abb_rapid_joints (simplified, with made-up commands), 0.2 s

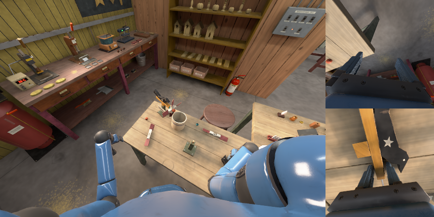R joints 64 5 88 0 -93 -26, 252 -562 15, 0 0 -100, 61 80 0, 37. L joints 9 0 109 0 -92 3, 490 278 111, 29 4 -96, -20 98 -2, 94. Torso joints 833. Base. Camera 107 -13 877, 64 -11 -76, -17 -99 0
T_ROB_R: MoveAbsJ [63.7,4.9,87.8,0.1,-92.7,-26.4], v10, fine, tool0;
T_ROB_R: g_MoveTo 37.1;
T_ROB_L: MoveAbsJ [8.6,-0.1,109.0,0.0,-91.7,3.3], v10, fine, tool0;
T_ROB_L: g_MoveTo 94.0;
Set_torso [832.7];
Set_base [0.0,0.0,0.0];

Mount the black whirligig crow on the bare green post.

T_ROB_R: g_MoveTo 14.9;
Set_base [0.1,0.0,0.0];
